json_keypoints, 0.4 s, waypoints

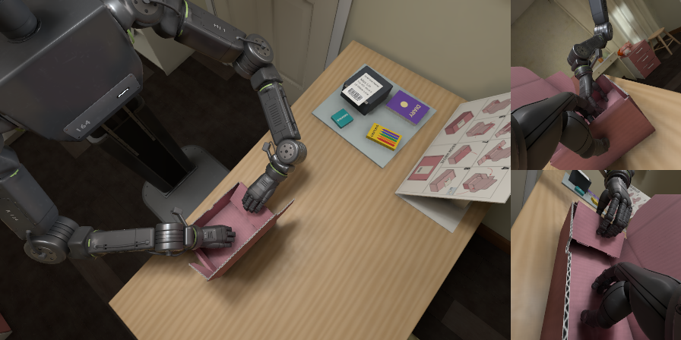R 443 -38 795, 0 1 -100, 63 78 0, 37, tips 13 15 105, 18 65 105, 4 64 105, -10 64 102, -23 66 92. L 455 105 841, -1 -35 -94, 5 93 -35, 33, tips 13 -18 104, 18 -63 105, 4 -65 105, -10 -62 102, -23 -63 92. Base. Camera 656 -3 1669, -30 21 -93, 73 67 -8
{"right": {"points": [442.9, -38.4, 914.9, 425.1, -59.8, 794.8, 460.4, -15.7, 795.0], "thumb": [12.6, 15.1, 104.5], "index": [17.5, 64.5, 105.4], "middle": [3.7, 64.0, 105.1], "ring": [-10.2, 64.1, 101.9], "little": [-23.3, 65.7, 91.7]}, "left": {"points": [456.6, 147.3, 953.7, 456.2, 129.6, 832.1, 453.7, 80.3, 850.7], "thumb": [12.6, -18.4, 103.8], "index": [18.0, -62.8, 105.3], "middle": [3.6, -64.7, 105.1], "ring": [-10.4, -61.9, 102.0], "little": [-22.8, -62.7, 91.9]}, "base": [0.0, 0.0, 0.000]}

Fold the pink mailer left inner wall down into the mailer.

{"right": {"points": [442.1, -39.3, 901.4, 429.0, -54.8, 781.3, 455.1, -22.3, 781.5], "thumb": [13.7, 22.7, 104.3], "index": [17.6, 62.0, 105.4], "middle": [3.8, 63.2, 105.1], "ring": [-10.2, 64.2, 101.9], "little": [-23.2, 66.2, 91.9]}, "left": {"points": [457.4, 122.7, 942.3, 457.8, 129.3, 820.7, 455.8, 88.4, 825.4], "thumb": [12.7, -25.2, 103.4], "index": [17.6, -57.4, 104.9], "middle": [3.7, -59.3, 104.6], "ring": [-10.4, -61.1, 101.5], "little": [-22.7, -57.8, 91.9]}, "base": [0.1, 0.0, 0.000]}
